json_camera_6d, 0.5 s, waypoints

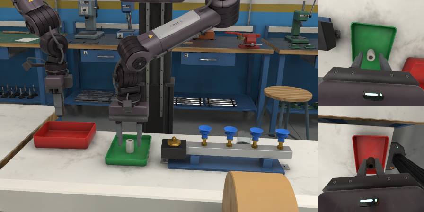R -317 12 1068, -1 94 33, -7 -33 94, 23. L -89 107 1011, -1 94 33, -100 -3 4, 46. Base. Camera 475, 1 -94 -33
{"right": {"position": [-0.317, 0.012, 1.068], "rotation": [-0.998, 0.010, -0.066, -0.066, -0.333, 0.941], "gripper": 0.023}, "left": {"position": [-0.089, 0.107, 1.011], "rotation": [-0.050, 0.329, -0.943, -0.999, -0.026, 0.044], "gripper": 0.046}, "base": [0.000, 0.000, 0.000]}

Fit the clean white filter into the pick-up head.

{"right": {"position": [-0.317, 0.012, 1.068], "rotation": [-0.998, 0.011, -0.066, -0.066, -0.333, 0.941], "gripper": 0.013}, "left": {"position": [-0.088, 0.120, 1.015], "rotation": [-0.050, 0.327, -0.944, -0.999, -0.028, 0.043], "gripper": 0.046}, "base": [0.000, 0.000, 0.000]}
